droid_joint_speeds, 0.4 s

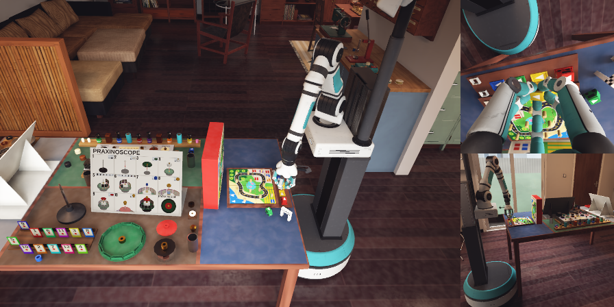R joints -50 25 132 -7 26 34, 304 274 850, 1 -7 -100, 92 38 -2, 18, tips 0 -14 145, 15 -5 145, 11 16 146, -11 15 147, -18 -6 146. Torso joints 689. Base. Camera 608 1384 1880, -3 -80 -60, -100 2 2

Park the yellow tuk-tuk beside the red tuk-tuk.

[-0.02, 0.19, -0.06, -0.02, -0.13, 0.06, 0.98, 0.000, 0.000, 0.000, 0.000, 0.000, 0.000, 0.000, 0.000, 0.000, 0.000, 0.000, 0.000, 0.000, 0.000, 0.000, 0.000, 0.000, 0.000, 0.000]
